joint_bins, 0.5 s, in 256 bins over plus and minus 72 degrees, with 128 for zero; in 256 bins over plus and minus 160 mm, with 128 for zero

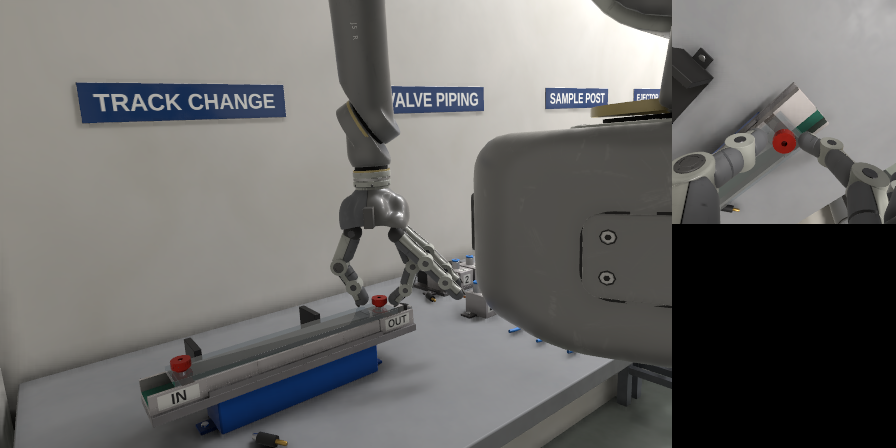R joints 19 43 -23 115 26 33 86, 435 -304 116, 0 -1 -100, -95 -32 0, 32, tips 0 -30 176, 30 124 157, 0 26 178, -30 125 157. Torso joints 900. Base. Camera 111 346 361, 51 -84 -17, -86 -51 -7

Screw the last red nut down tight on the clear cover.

147 125 151 127 96 123 56 51 128 128 128 128 128 128 128 128 128 128 128 128 128 128 128 128
